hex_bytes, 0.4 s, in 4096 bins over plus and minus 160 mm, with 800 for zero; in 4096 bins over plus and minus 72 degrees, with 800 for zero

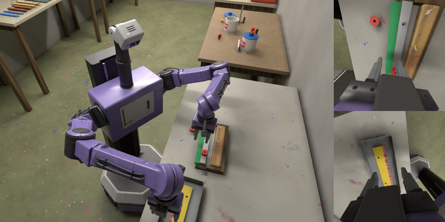R 4 735 286, 0 100 0, -95 0 33, 64. L 163 788 631, 0 100 -1, 94 0 -35, 40. Base. Camera 871, 1 70 71, 100 -1 0

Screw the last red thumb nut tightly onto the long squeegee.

800800800800800800511ABC7038007F980532E930800800800
